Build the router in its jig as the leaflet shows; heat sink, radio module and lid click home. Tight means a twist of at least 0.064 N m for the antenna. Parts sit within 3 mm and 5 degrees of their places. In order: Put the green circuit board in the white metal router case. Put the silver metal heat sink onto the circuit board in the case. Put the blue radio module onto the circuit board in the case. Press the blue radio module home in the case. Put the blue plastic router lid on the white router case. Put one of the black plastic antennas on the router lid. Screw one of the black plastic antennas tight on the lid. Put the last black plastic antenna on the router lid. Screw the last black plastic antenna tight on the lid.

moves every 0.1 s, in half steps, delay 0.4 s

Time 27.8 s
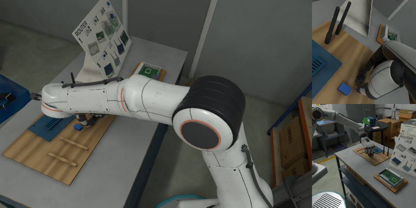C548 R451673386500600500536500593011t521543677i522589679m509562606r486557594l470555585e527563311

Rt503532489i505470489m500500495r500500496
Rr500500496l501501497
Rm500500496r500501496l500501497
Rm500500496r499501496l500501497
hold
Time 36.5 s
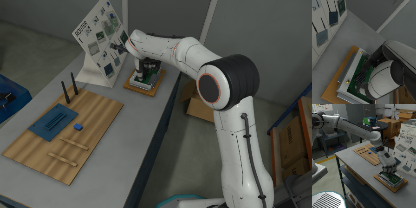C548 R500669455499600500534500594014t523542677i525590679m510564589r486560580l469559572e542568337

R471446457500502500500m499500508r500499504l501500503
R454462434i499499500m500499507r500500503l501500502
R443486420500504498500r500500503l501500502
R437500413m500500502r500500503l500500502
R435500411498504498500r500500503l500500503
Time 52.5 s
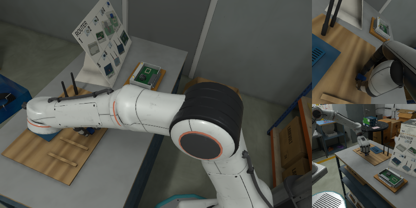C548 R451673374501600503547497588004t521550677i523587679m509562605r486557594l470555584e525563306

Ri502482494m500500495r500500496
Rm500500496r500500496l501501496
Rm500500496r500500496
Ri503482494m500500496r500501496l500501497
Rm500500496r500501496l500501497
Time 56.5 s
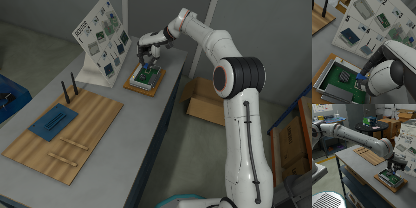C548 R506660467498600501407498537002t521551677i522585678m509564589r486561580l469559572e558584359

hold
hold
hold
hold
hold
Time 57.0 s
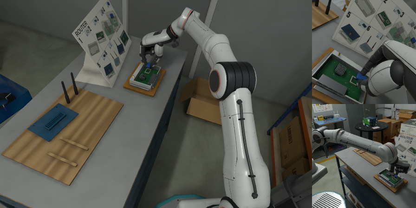C548 R507661469497600501406497533002t521551677i522585678m509564589r486561580l469559572e559587361

R499498496
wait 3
R500502498
R500506498500502500500
R500508498
R500508498500502500500
R500508498
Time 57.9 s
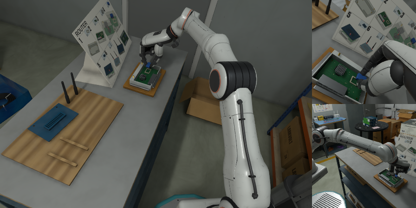C548 R507661469497600501406497533002t521551677i522585678m509564589r486561580l469559572e559587361

R500508498500502500500
R500508498
R500508498
R502508498
R502510498
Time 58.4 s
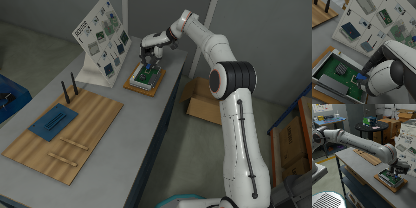C548 R507664469497600501406497534002t521551677i522585678m509564589r486561580l469559572e558587361

R500508498
R500508498
R500506498
R500506498
R500504498
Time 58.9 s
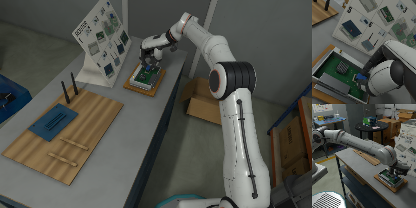C548 R507667469497600501406497535002t521551677i522585678m509564589r486561580l469559572e558587361

R500504498
R500504498
R500504498
R502506498
R502508498
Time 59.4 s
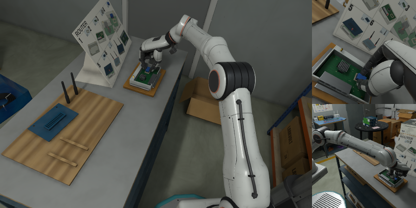C548 R507669469497600501406497535002t521551677i522585678m509564589r486561580l469559572e558588361

hold
R500508498
R500498498
hold
hold
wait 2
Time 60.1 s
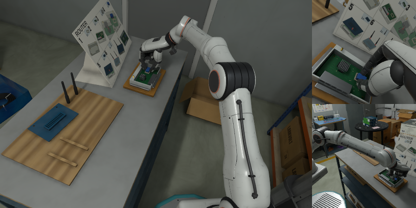C548 R507669469497600501406497535002t521551677i522585678m509564589r486561580l469559572e558588361

hold
Rt501510497i501490497
Rt500501500i500499500
Rt500499500i500501500
R500498498t500499500i500501500
Rt500498500i500502500
Rt500498500i500502500
Rt500494499i499504499m500500503r500499502l500499502
Rt500496499i499502499m500498509r500500505l500499505
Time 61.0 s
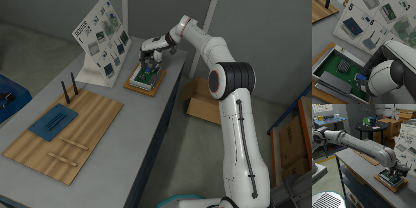C548 R507669469497600501406497535005t521549677i522587679m509564589r486561580l469559572e558588361

Rm500499506r500498506l500498504
Rt501499500m499499509r500495506l501498507
R500498498m499501505r500497507
R502498498m499501505r500499507l500501504
Rm500500503l501500502
R502498498i500500501m500500503r500500503l501500502
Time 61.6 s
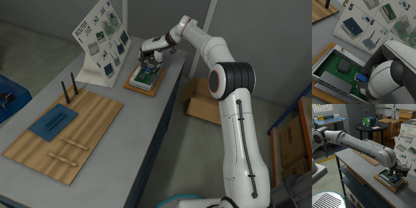C548 R507669469497600501406497535010t521544676i522589678m510563596r486560585l469557577e558588361

hold
Rm499499502l500499501
Rl500499501
Rm499499502
Rm500500501
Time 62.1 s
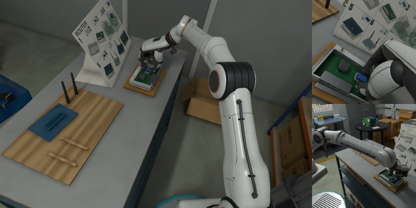C548 R507669469497600501406497535011t522544676i522590678m509563603r486557594l470557583e559588361

R500490498t500495500i500505499
R500472498t500492500i500507499
R494464499500500502500m499500500
R481470506504500509500i500504500
R469486510505500515500
R469496510505500515500
R477500507504500511500i500501500
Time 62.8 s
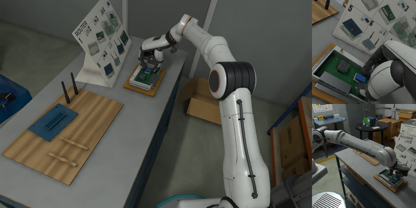C548 R507665469497600501406497535019t521538676i522594678m508562606r486557594l469556584e559587361

R488500502m499500500
R498498498502502502500
hold
Rm499500500
R500500498i500501500
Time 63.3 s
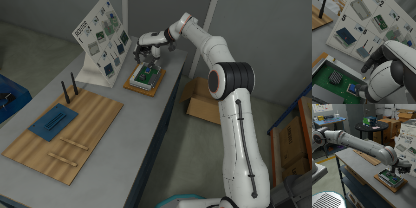C548 R500663472486599504407486534022t521536676i523596678m508562606r486557594l469556584e558588362

R500504498i501500500
R500506498m499500500
R500508498i501500500
R500506498
R500506498m499500500
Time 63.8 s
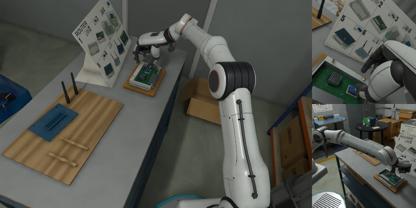C548 R500663472486599505408485535022t521536676i524596678m506562606r486557594l469556584e558588361

R500510498t500500501
R500512498
R500516498
R500518498m499500499
R498520498
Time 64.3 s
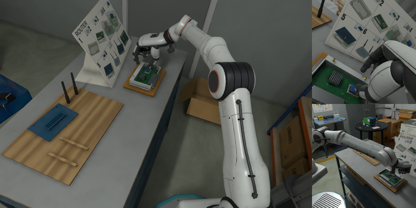C548 R500664472486599505408485535021t522536676i526596678m505562606r486557594l469556584e558588361

R498524498t498498501
R497526496t498497501i500501500m499500500
R497530496m498500500
R498532498t498496501
R498500500500500500500t498495501i501500500
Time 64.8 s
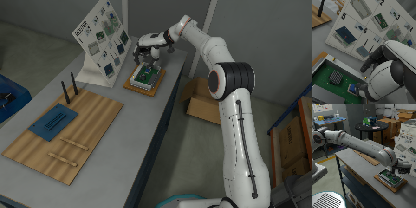C548 R500665472487599505407486535020t522538676i526596678m505562605r486557594l469556584e558588362

R498500498500500502500
Rt498494501m499500501
Rm499500501
Rt500497500m498500500
hold
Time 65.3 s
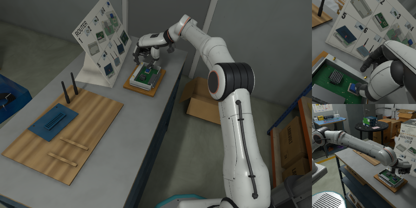C548 R500665472488599504407488536022t521536677i528597678m503562605r486557594l469556584e558589362

hold
R500494498500498502500i500499500
R500484498m499500501
R500480498500500502500t501500500m498500501
Rt501502500
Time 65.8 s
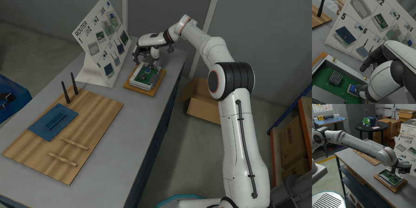C548 R500665472487599505408486535022t520536676i529597678m502561605r486557594l469556584e558588361

hold
Rt500502500m499501500
Rt500501500i502500500
Rt500499500i502503501r499500500
Rt500487503i500516503
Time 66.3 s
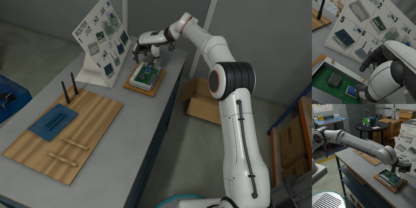C548 R500662472486599505407485535022t521535677i530597678m501561605r486557594l469556584e558588361

Rt500468503i498534502
Rt501461500i498542498
Rt500464496i500531496
Rt500478495
Rt500489497i497506498
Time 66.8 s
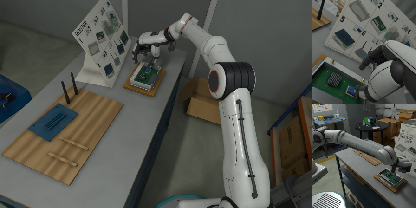C548 R500662472486599505407485535047t521521680i531616681m501561605r485557594l469556584e558588361

Ri495503498m500501500r499500500
Rt500502501i495499500m501500500
R499492484t500512502i497488502m501500500
R497484466500502498500t500517502i498482502l501500500
R496474442501502496500t500513500i498484500
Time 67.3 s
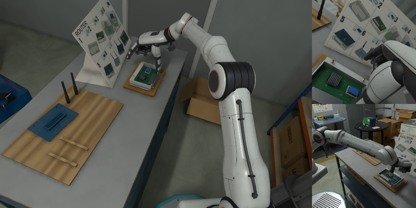C548 R500662472486599505407485535099t521484675i528648677m501562605r485557594l469556584e558588361

R494470420499502496500t500509499i499488499
R492466402499502496500t500510500i499488500
R493466397497502496500t500513500i499486500
R485466395497502496500t500513500i499486494
R475470397497502496500t500510500i499488489
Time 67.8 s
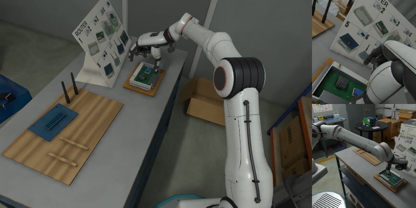C548 R499658461487599505408486536071t521502677i524627678m502562605r484557594l469556584e558575351

R456474403497502496500t500508496i500488482
R437482413495502495500t500509488i501489485
R421490422t501510482i501496491
R410496431497502496500t500506488i500496497
R407496435497502496500t501505490
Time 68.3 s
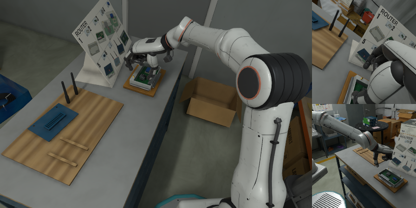C548 R493650434490599506409488539042t522520676i523606666m502561605r484557594l469556584e559558327

R408496437497502496500t501504494m501501501
R408498439t501503496
R408498437500502498500t501502499
R408498437498504498500t500500502i500498498m500501500r500500499
R408496439t500500499i500498499m500501501
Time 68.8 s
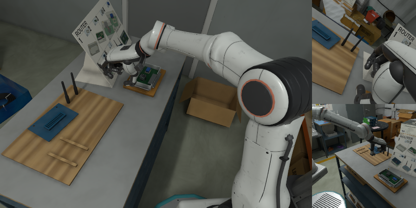C548 R470649415495600503409494542027t523532656i524601657m502561605r484557594l469556584e554555318

R408496439500502500500t500504499
R410498439500502498500t501508497i500494498m501501497r500501496l501500497
R410500439498502498500t500502500i499498500m501501501r500500499l501500500
R408502439498502498500t500497500m500500502r499500501
R418522447500502498500
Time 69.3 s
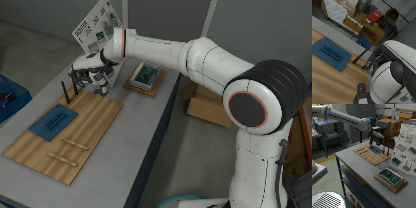C548 R445649398497600502410497544025t523534654i524601656m502561604r484557594l469556584e546556315

R430552459500502500500t500498501m500501502
R450576474r501500500
R471586486500502502500
R487572495
R494550499r499500500
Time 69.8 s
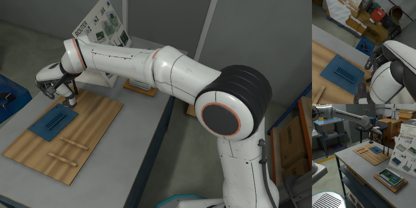C548 R422654384501600500411501546024t524535654i524600657m502561604r484557594l469556584e534561315

R498526500r499500500
hold
hold
hold
hold
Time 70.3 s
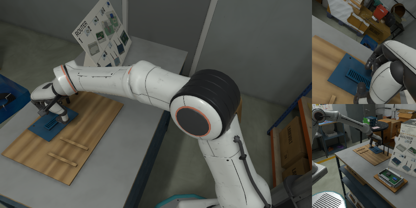C548 R416671382500600500412500547024t524535655i524601657m503561604r484557594l469556584e527566318

hold
R504498501m501501501
hold
R504496501
hold
hold
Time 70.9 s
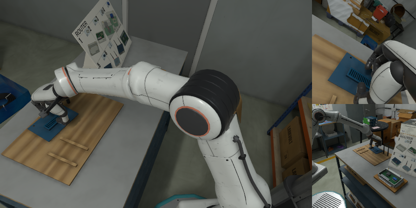C548 R416671382500600501412500547024t524535655i523601657m503561604r484557594l469556584e527565318

hold
R502502498
R502506498
R500508498498500500500
R500508498
R502508500m501501501
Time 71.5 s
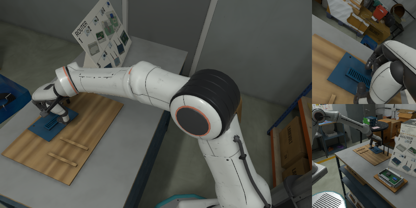C548 R417671383500600501412500547025t524535655i523601657m503561604r484557594l469556584e527565318

R502508500
R502508500
R502510498
R502508498
R502508498m501501501
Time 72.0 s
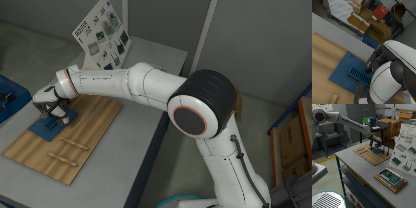C548 R416674382500600500412500547025t524535655i523601657m504561604r484557594l469556584e526566319

R502506500
R502506500
R502504500
R504504497
R502498500i500498500m501501501
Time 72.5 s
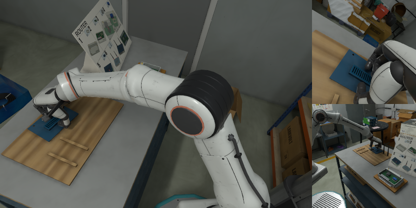C548 R416677382500600500412500547025t524535655i523601657m505561604r484557594l469556584e525567319

hold
R504498497i501497500
R504498497
Ri500497500
hold
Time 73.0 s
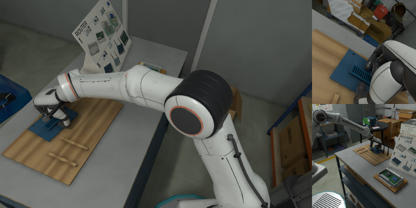C548 R416678383500600500412500547024t524535655i523600656m506561605r484557594l469556584e525567320

Rt500503500i500496500m501500501
Rt500505500i500494500
Rm501501501
Rt500503500i500494500
Ri501494500
Rt501502500i501494500m501501501
Rt501502499i501494499
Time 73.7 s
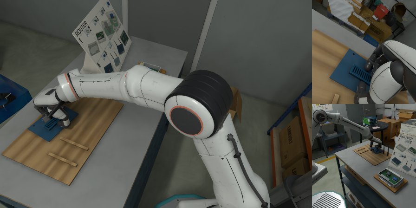C548 R416677382500600500412500547018t524538655i524595657m507561605r484557594l469556584e525567319

Rt500503499i499499499
Rt500501498i500497498m500500499r501500499
Rt500504498i501494497m500500495r501500496l501500497
Rt501507497i502491496l502501496
Ri501492497m500500495r500500496
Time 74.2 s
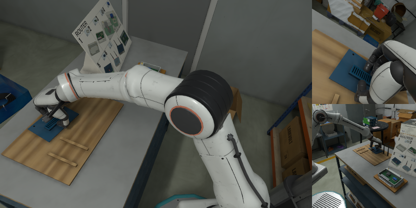C548 R416678382500600500412500547013t524542655i525590657m509562606r484557594l469556584e525567319

Rt501509497i501492497m500500496r501500496l501501496
Rt501509498m500500496r501501496
Rm500500496r500501496l500501497
Ri502491497m500500496r500501496l500501497
Rm500500496r500501496l500501497
R502492500m500500496r500501496l500501497
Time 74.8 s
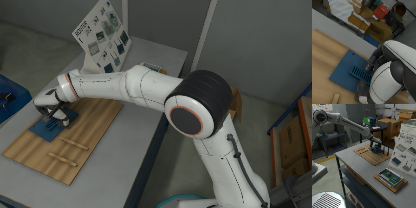C548 R416678382500600500412500547012t524542654i525588656m509562598r486557588l470557579e525567319

R504476499m500501496r500501497l500501497
R504456499
R506430499m500502498r499502498
R510410498
R512396500
